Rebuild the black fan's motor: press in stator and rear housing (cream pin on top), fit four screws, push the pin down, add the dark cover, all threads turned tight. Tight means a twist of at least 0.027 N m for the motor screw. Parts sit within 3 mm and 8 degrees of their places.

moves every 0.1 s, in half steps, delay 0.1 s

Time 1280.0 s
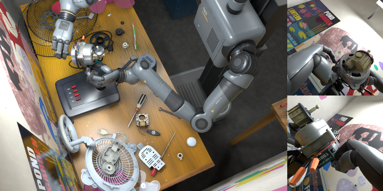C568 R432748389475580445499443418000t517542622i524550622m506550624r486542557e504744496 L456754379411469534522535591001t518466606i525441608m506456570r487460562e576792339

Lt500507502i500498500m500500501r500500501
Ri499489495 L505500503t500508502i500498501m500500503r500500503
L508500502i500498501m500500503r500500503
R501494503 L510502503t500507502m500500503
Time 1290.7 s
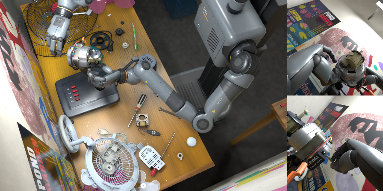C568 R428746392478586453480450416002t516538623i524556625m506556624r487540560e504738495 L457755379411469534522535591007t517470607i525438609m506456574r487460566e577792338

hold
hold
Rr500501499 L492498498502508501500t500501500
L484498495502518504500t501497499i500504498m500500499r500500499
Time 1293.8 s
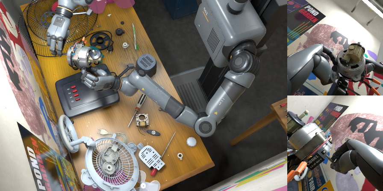C568 R428746393478586454480450416002t516537623i524556625m506555624r486543556e504738495 L452755378416485553532565569000t518464607i525447608m506456569r487460561e577781329

Lt502484492m500500497r500499497
L495498504497500501500
Lm500500497r500499498
hold
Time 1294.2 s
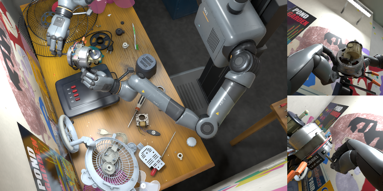C568 R428746393478586454480450416002t516537623i524556625m506555624r486543556e504738495 L452755378417489555532571563000t518464607i525447608m506456565r487459558e577780328

Lt501488494i499510494r500499499
L495498504497500501500t501496498i500504498m500500501r500500501
L496498502502502501500t500501500i500499500
L498500503524504498500t500502500
L498504503551506496500t500502500i500497500
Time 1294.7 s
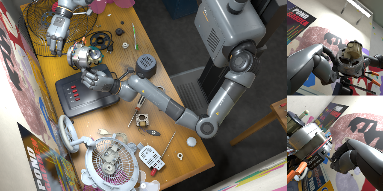C568 R428746393478586454480450416002t516537623i524556625m506555624r486543556e504738495 L452755378418487555532570564000t518465607i525447608m506456565r487459558e577781329

L500506504563506496500t500503500i500497500
L500506504562504498500t500505501i500496500
L501504503539502501500t500505501
Lt500505501
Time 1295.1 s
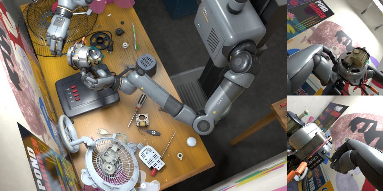C568 R428746392478586453480450416002t516537623i524556625m506555624r486543556e504738495 L452755378419467548536536586002t518467606i525443608m506456566r487459558e576789336

L500500500503500499500t500502501i500497501m500500502r500501501
Lt500498500
hold
Li500499500m500500501r500500501
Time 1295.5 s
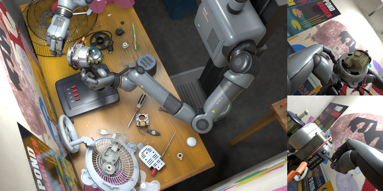C568 R428746393478586453480450416002t516537623i524556625m506555624r486543556e504738495 L452755378419466547536534587005t518470607i525440609m506456567r487460559e576789337

Lm500500502r500500502
L499498502505496496500t499495501i499505500m500500507r500500507
L498498503513488487500m500500507
L498496503515486483500i500502500
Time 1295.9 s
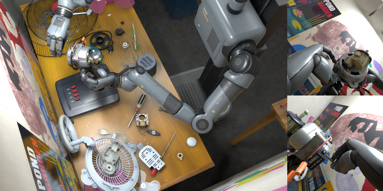C568 R428746393478586454480450416002t516537623i524556625m506555624r486543556e504738495 L452755378417467544535531589003t517468607i525441609m506456572r487460564e576790337

L495498504507490488500i500499499
L493498503501494494500t500496500
Lt501497500
L495496497487500502500
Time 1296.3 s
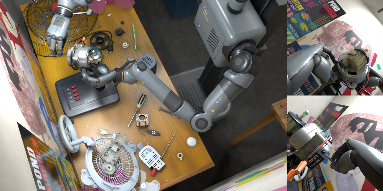C568 R428746393478586454480450416002t516537623i524556625m506555624r486543556e504738496 L452755379412472537531524592000t517464607i525441609m506456575r487460566e575790338

L493494496468504506500t501497501e503476476
L494494494455506508500
L494492494450506509500
L494492494450506509500
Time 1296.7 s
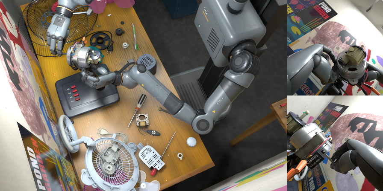C568 R428746393478586454480450416002t516537623i524556625m506555624r486543556e504738496 L452755379414478546532546583000t517464607i525440609m506456575r487460566e576785332

L493492496449506511500
Rm500495498 L494494499460506508500t499500500
L495494501479504504500t500496498i500505498m500500499r500500499
Lt501490494i499511494m500500497r500500497
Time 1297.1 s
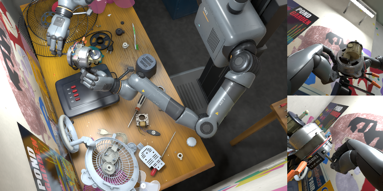C568 R428746393478586454480450416002t516537623i524556625m506555624r486543556e504738496 L452755378417488555532571563000t518464607i525441608m506456575r487460566e578781328

Lt502484492i499514492
Lt502486493m500500497r500500497
Lt501493497i500505498m500500499r500500499
L497494501499500502500t500500499i500500499m500500502r500500502
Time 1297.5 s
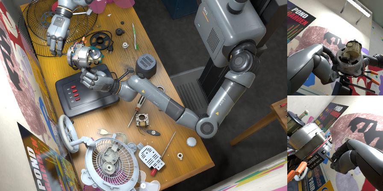C568 R428746393478586454480450416002t516537623i524556625m506555624r486543556e504738495 L452755378417489555532572562000t518463606i525445607m506456571r487460563e577781328

L497496501513502501500t500501500i500499500
L499500502539504498500t500502500i500497500
L501504503559506496500e492532528
L501504503568506497500
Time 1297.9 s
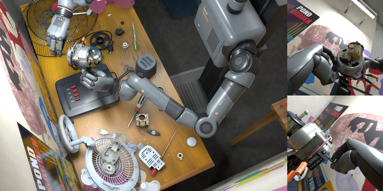C568 R428746392478586453480450416002t516537623i524556625m506555624r486543556e504738495 L452755378418480554534559573000t517464606i525443606m506456574r487460565e577785332

L501504503552504499500t501501500
hold
L500500500505500499500
Lt500501501
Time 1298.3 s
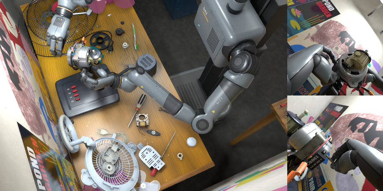C568 R428746392478586453480449416002t516537623i524556625m506555624r486543556e504738495 L452755378419466548537535586000t518465606i525442606m506456574r487460565e576789336

hold
hold
L501498503510490492500t499496501i500502502m500500501r500500502
L501498505518484483500
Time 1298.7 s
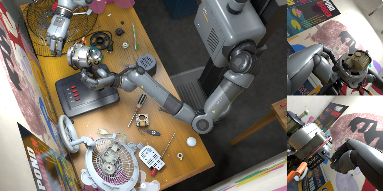C568 R428746392478586453480450416002t516537623i524556625m506555624r486543556e504738495 L452755378418466547536533587000t518466606i525442607m506456574r487460565e576789337

L500498504512486484500t500501501i500503502
L496498502503492490500t500503501i499504501
Li499505500
L497498501496500500500t500500501i500501499
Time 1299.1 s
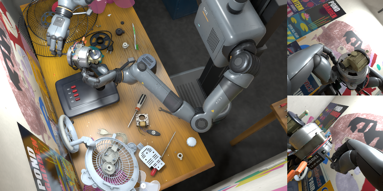C568 R428746393478586454480450416002t516537623i524556625m506555624r486543556e504738495 L452755378412471537531523592000t517464606i525446609m506456575r487460567e575789338

L496496500477502503500t501493498i500505496m500500498r500500498
L496496500461506507500t502487494i499510492m500500497r500500497
L495494497451506508500t503485493i499514490m500500497r500500497
L495494497448506508500m500500497r500500497e505466468
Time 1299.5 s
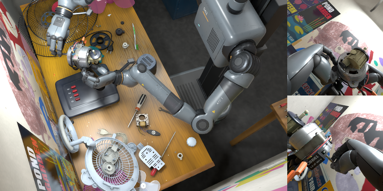C568 R428746393478586453480450416002t516537623i524556625m506555624r486543556e504738495 L452755378414476544532541585000t517464606i525446609m506456572r487459565e576786333

L495494497449506511500t503484493m500500497r500500497
L496494500452508510500t503484492m500500497r500500497
L496494500469504505500m500500497r500500497
L496496502
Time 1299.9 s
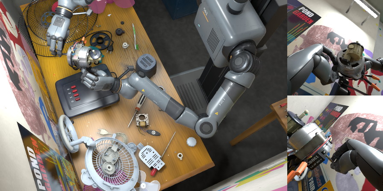C568 R428746392478586454480450416002t516537623i524556625m506555624r486543556e504738495 L452755378417488555532570564000t518464607i524447608m506456569r487459561e578781328

L496496502497500501500m500500497r500499497
hold
Lm500500497r500499498
Lt502487494i499510494
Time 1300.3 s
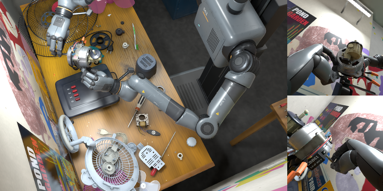C568 R428746392478586454480450416002t516537623i524556625m506555624r486543556e504738495 L452755378417489555532571563000t518464607i524447608m506456565r487458558e578780328

L496496502497500501500t501496498i500504498m500500501r500500501
L496496502502500501500t500501500i500499500
L498500503526502499500t500501500i500498500
L500502504551506496500t500502500i500497500
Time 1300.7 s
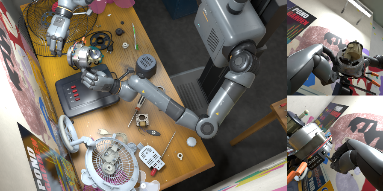C568 R428746392478586454480450416002t516537623i524556625m506555624r486543556e504738495 L452755378418485555533566567000t517465607i525447608m506456566r487458558e577782329

L500504504563506496500t500503500i500497500e491534534
L500504504562504498500t500505500i500496500
L501504503538502500500t500505501
L501504503514502499500t500505501
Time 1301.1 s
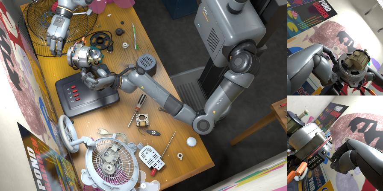C568 R428746392478586453480449416002t516538623i524556625m506556624r486543556e504738495 L452755378419467548537535586004t518469607i525442608m506456566r487458558e576789336

Lt500502501i500497500m500500502r500501502
Lt500498500m500501505r500501505
Lt500497500m500500506r500501505
Li500499501m500500506r500500505
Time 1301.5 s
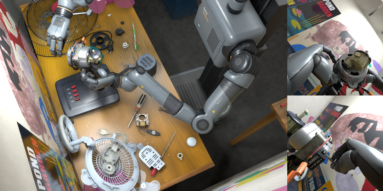C568 R428746392478586453480450416002t516538623i524556625m506556624r486543556e504738495 L452755378419466548537533587005t518469607i525440608m506457570r487460563e576789336

L500498500505494496500t500496500i500504501m500500505r500500504
L501498503513486487500t500495500m500500503
L500498504515484483500i500505500
L496498502507490488500i499505499
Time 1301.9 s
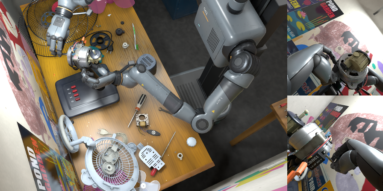C568 R428746393478586454480450416002t516538623i524556625m506556624r486543556e504738495 L452755378413469539532525591000t517466607i525444609m506456575r487460567e575790337

L495498501501496494500t500497501i499505500
L496498500499498497500i500501500
L496498500487500502500t500497500i500500499
L494496499468504506500t500496500
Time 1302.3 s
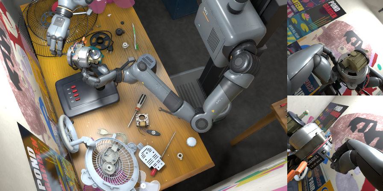C568 R428746393478586454480450416002t516537623i524556625m506556624r486543556e504738495 L452755379412472538531526591000t517465607i525445609m506456575r487460567e575789337

L493494496455506508500t500496500
L493494496450506509500t500496500
L493494496447506510500t500498499i500503499m500500499e504466470
L494492499447508510500t501491496i499509495m500500497r500500497
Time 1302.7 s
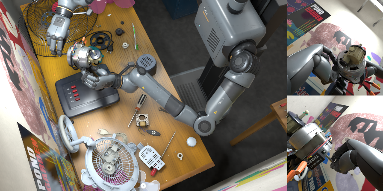C568 R428746393478586454480450416002t516537623i524556625m506555624r486543556e504738496 L452755378415482550532558575000t518463607i525445609m506456575r487460567e577783331

L494494499461506507500t502486492i499514491
R501500498 L496494500481502505500t502484491i499514491m500500497r500500497
L496496502m500500497r500500497
L496496502497500501500m500500497r500500497
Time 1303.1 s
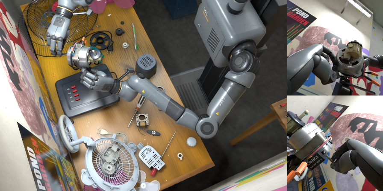C568 R428746393478586454480450416002t516537623i524556625m506556624r486543556e504738495 L452755378417488555532571563000t518464607i525446608m506456571r487459563e578780328

Rt504517493i499489495m500495498 Lm500500497r500500497
Lm500500497r500500497
Lt501491496i500507496m500500499r500500499
Lt500500499i500501500m500500502r500500502
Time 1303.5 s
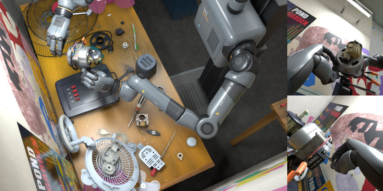C568 R428746392478586454480450416002t517537623i524556624m506555624r486543556e504738495 L452755378417489555532571562000t518464607i525446608m506456568r487459559e578780328

L498496503512502500500t500501500i500499500
L498500503539504498500t500502500i500498500
L500504504559506496500t500502500i500496500
L501504505565506497500t500503500i500496500
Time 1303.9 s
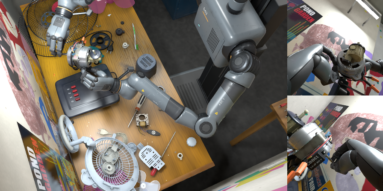C568 R428746392478586454480450416002t517537623i524556624m506556624r486543556e504738495 L452755378418477553535554577000t518465607i525445608m506456570r487459562e577785332

L502504504552504499500t500504501e491528530
L501502503526502499500t500504501
L500500500507500500500t500504501i500499500
hold
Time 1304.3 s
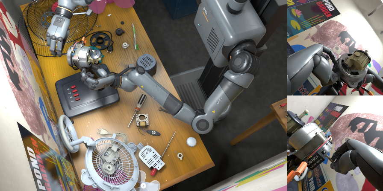C568 R428746392478586453480450416002t517537623i524556624m506556624r486543556e504738495 L452755378419466548537534587004t518469607i525442608m506456570r487459562e576789336

Lt500500501i500498500m500500501r500500501
Lt500498500i500498501m500500503r500500503
Lm500500503r500500503
L501498498
Lt499498500m500500501r500500501
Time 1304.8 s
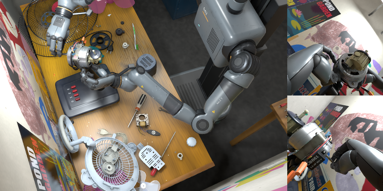C568 R428746392478586453480450416002t517537623i524556624m506556624r486543556e504738495 L452755378419466547537534587005t518469608i525440609m506456573r487459565e576789336

hold
Lt500498500
hold
L500498500503498499500t500497500i500503500m500500502r500500502
L501498503510492492500t500495500i500505500
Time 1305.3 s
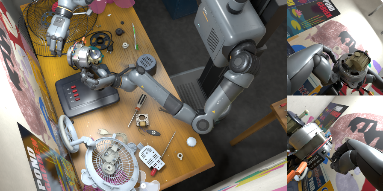C568 R428746392478586454480450416002t517537623i524556624m506556624r486543556e504738495 L452755378418466547536533587003t517468608i525440609m506456574r487460566e576789336

L500498504515486483500m500500501
L498498503512486484500i499505500
L496496502503492490500t500496500i499505500
Li500501500
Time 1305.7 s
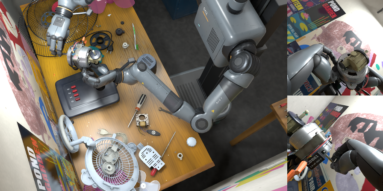C568 R428746393478586454480450416002t517537623i524556624m506555624r486543556e504738495 L452755378412471537531524592000t517464607i525446609m506456575r487460567e575789337

Rt502517494i499489496 L496498500496500500500t500497500i500499499
L496498500479502504500t501498499i500504498r500500499
L495496497461504507500t501492496i499510494m500500497r500500497
L496496495453506509500t503487492i499516490
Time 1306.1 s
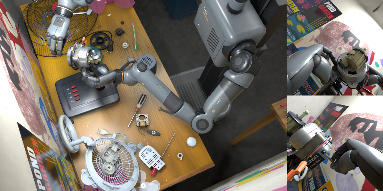C568 R428746393478586454480450416002t516537623i524556625m506555624r486543556e504738495 L452755378413475542532538587000t518464607i525446609m506456574r487459566e576787334

L497494498450508509500t502484491m500500497r500500497
L497494498448508508500i499515490m500500497r500500497
L496494500453506509500m500500497r500500497
L496496500470504507500m500500497r500500497
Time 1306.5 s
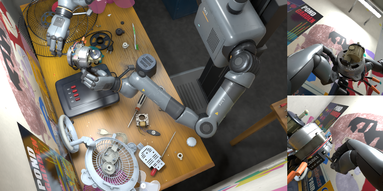C568 R428746392478586454480450416002t516537623i524556625m506555624r486543556e504738495 L452755378417487554532568566000t518465608i524448608m506456570r487459562e578781329

L496496502m500500497r500500497
L496498502496500500500
Li499514491m500500497r500499498
hold
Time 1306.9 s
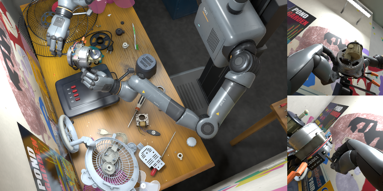C568 R428746392478586454480450416002t516537623i524556625m506555624r486543556e504738495 L452755378418489556532571562000t518465608i524448608m506456566r487459559e578781328

Lt501487493i499510493
L497498505t501495498i500504498m500500501r500501500
L498498503502500501500t500501500i500499500m500500502r500501501
L498500503526502499500t500502500i500498500e493512512
L500502504551504496500t500502500i500497500
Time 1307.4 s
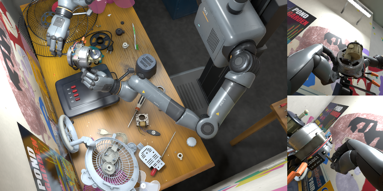C568 R428746392478586454480450416002t516537623i524556625m506555624r486543556e504738495 L452754378418485555533566567000t518466608i524447608m506456567r487459559e578782329

L501504505563506496500t500503500i500497500
L501504505562506498500t500505500i500494500m500500501r500500501
L501504503540504499500t500506500i501494500m500500504r500500504
Lt500503500m500500506r500500506
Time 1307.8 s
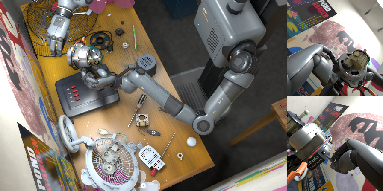C568 R428746392479586453480449416002t516537623i524556625m506556624r486543556e504738495 L452755378419467548537535586005t518470607i525441608m506456569r487460560e576789336

Lt499499501i500498501m500500505r500500505
Lt500497500m500500503r500500504
L501500503501498498500t500498500i500502500m500500502
L501500503510490492500t500495500i499505500
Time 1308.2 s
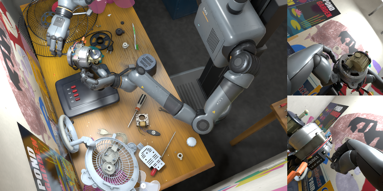C568 R428746392478586453480450416002t516537623i524556625m506556624r486543556e504738495 L452755378419466547537533587005t517469608i525440609m506456574r487460566e576789336

L500498504517484484500
L500498504512486484500t500496500i500505500
L496498502503492490500t500496500i499505500
Li499505500
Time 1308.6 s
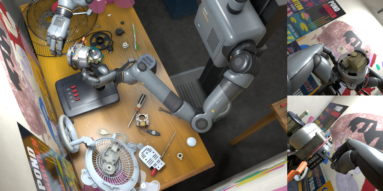C568 R428746393478586454480450416002t516537623i524556625m506556624r486543556e504738495 L452755378412471537531523592000t517466607i525446609m506456575r487460566e575790337

Rt504517494 L496498500496500500500t500497500i500500499
L496498500479504504500t500501500i500501499
L497496498460506508500t501495497i500507496m500500499r500500499e506474471
L498496496450506509500t502489495i499513493m500500497r500500497
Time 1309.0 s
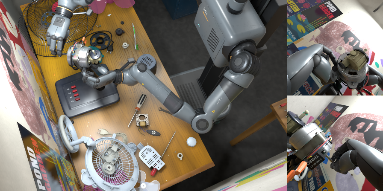C568 R428746393478586454480450416002t517537623i524556625m506555624r486543556e504738495 L452755378413475543532537587000t517465607i524447609m506456574r487460566e576787334

L497496498448506508500t503484492i499516490
L496494500448506508500m500500497r500500497
L496494500453506509500t502482490m500500497r500500497
L496496502469504505500t501483491m500500497r500500497
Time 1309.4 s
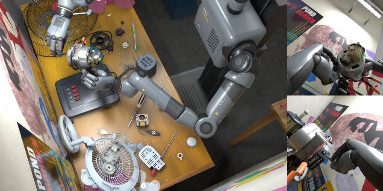C568 R428746392478586454480450416002t517537623i524556625m506556624r486543556e504738495 L452754378417487554532568566000t519465608i524448609m506456570r487460562e577781328

L496498502487502502500m500500497r500500497
hold
Lt501482490m500500497r500499497
Lt501486493i499511493m500500498r500500498
L498498503t500495498i500504498m500500501r500500501
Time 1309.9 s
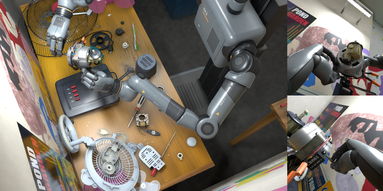C568 R428746392478586454480450416002t517537623i524556625m506556624r486543556e504738495 L452754378417489555532571562000t519465608i524448609m506456566r487459558e578780328

L498498503502500501500t500501500i500499500
L500500504524504498500t500502500
L500502504550506498500t500503500i500497500
L501504505565506497500t500503500i500497500e490538536
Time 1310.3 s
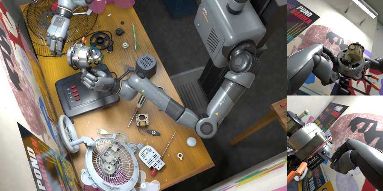C568 R428746392478586454480450416002t517537623i524556625m506556624r486543556e504738495 L452754378418480554534558574000t518466607i524447609m506456568r487459560e577784331

L501506505562504498500t500506500i501493500m500500501r500500501
L501504503538502500500i500493500m500500504r500501504
L502502501514502499500t499502500m500500505r500501505
Lt499498500m500500505r500500505
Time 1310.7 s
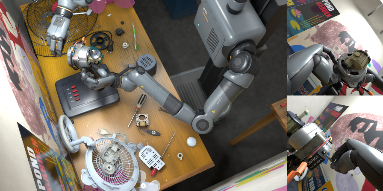C568 R428746392478586453480449416002t517537623i524556625m506556624r486543556e504738495 L452755378419466548537534587007t518472607i525440609m506456571r487460563e576789336

Lt499497500
L500500500501498498500i500502500m500500502
L500500500510492492500t500495500i500505500r500500501
L501498503518488485500
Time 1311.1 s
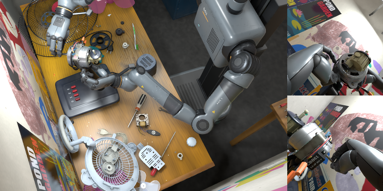C568 R428746392478586454480450416002t517537623i524556625m506556624r486543556e504738495 L452755378417467545536530588003t517468607i525441609m506456575r487460566e576789336

L501498505513490487500i500505500
L500498504503494490500t500497500i500505500
L497500501499496495500t500498500i500505500
L497500501498496496500t500497501i500501500
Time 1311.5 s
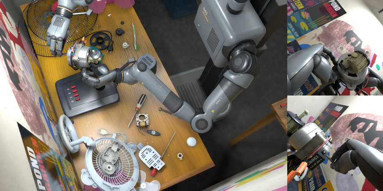C568 R428746392478586454480450416002t517537623i524556625m506556624r486543556e504738495 L452755378412471538532523592000t518464607i524447609m506456575r487460567e575789337

Lt500499499i500502498
L497500501497500498500t501493496i499508494m500500498r500500498
L496498500479504504500t502487493i499514490m500500497r500500497
L497496498460506508500t502485492i499516489m500500497r500500497
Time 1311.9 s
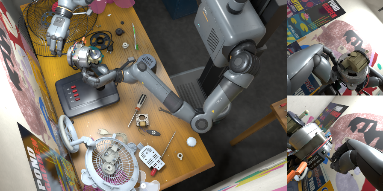C568 R428746393478586454480450416002t517537623i524556625m506556624r486543556e504738495 L452755378412474540532529590000t517464607i525446609m506456573r487460565e575788336

L497496498452506510500m500500497r500500497
L497496498450506509500m500500497r500500497
L497494498448508508500i499515490m500500497r500500497
L496494500451508508500m500500497r500500497e504466474
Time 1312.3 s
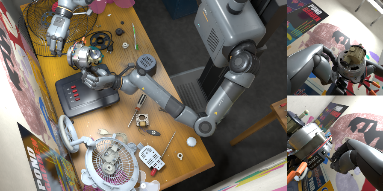C568 R428746392478586454480450416002t517537623i524556625m506556624r486543556e504738495 L452755378416484552533561572000t518464607i524447609m506456569r487460561e577783330

L497496501468504506500
Lt502484491m500500497r500499497
hold
Lm500500497
